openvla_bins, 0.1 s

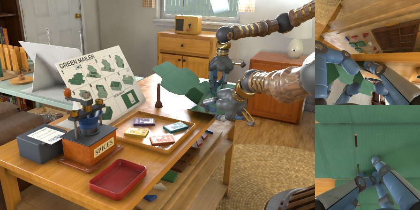R 326 -85 1586, -1 93 37, -95 10 -29, 0, tips 0 26 161, 29 -1 190, 0 33 190, -32 7 189. L 254 48 1271, -26 46 85, -21 83 -52, 15, tips 0 0 178, 34 0 132, 0 -34 132, -34 0 132. Base. Camera 537, 0 -93 -37

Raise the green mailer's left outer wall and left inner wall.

128 128 128 128 128 128 0 128 128 128 128 129 128 128 129 127 128 128 128 128 115 127 128 128 128 19 128 128 128 128 128 128 128 128 128 128 128 128 128 128 128
